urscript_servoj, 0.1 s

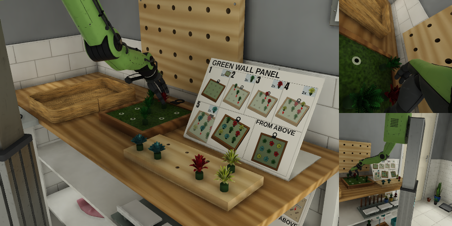R joints 20 9 52 -27 -24, 599 -293 76, 15 -40 -90, 96 28 3, 71, tips 14 5 125, 21 93 125, 4 89 125, -12 89 122. Torso joints 890. Base. Camera -747 -639 549, 91 21 -36, 21 -98 -4
servoj([0.3544, 0.1642, 0.9003, -0.4798, -0.4258])
rq_move(66)
set_thumb([0.014, 0.005, 0.125])
set_index([0.021, 0.093, 0.125])
set_middle([0.004, 0.089, 0.125])
set_ring([-0.012, 0.089, 0.122])
set_torso([0.890])
set_base([0.000, 0.000, 0.0000])

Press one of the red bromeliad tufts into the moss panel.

servoj([0.2787, 0.1864, 1.1295, -0.6224, -0.3980])
rq_move(69)
set_thumb([0.015, 0.005, 0.125])
set_index([0.021, 0.090, 0.125])
set_base([0.000, 0.000, -0.0001])
